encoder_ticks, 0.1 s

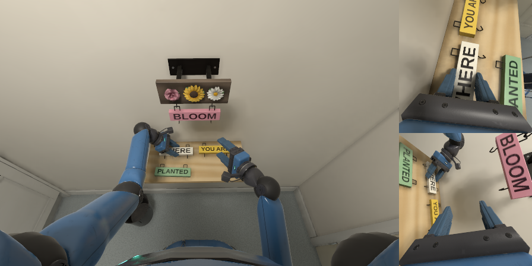R joints -3 -22 135 41 -48 61, 466 -86 1106, 81 53 -26, 30 1 95, 64. L joints 5 27 60 37 -90 85, 591 127 886, 1 -60 -80, -100 -2 0, 44. Torso joints 761. Base. Head 0 53. Camera 105 0 1679, 61 0 -80, 0 -100 0
2010,1798,3582,2509,1505,2739,64,2105,2352,2735,2467,1023,3014,44,761,0,0,2048,2048,2647

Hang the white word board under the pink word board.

2046,1829,3570,2505,1408,2785,64,2114,2306,2863,2471,978,3037,34,761,0,0,2048,2048,2647
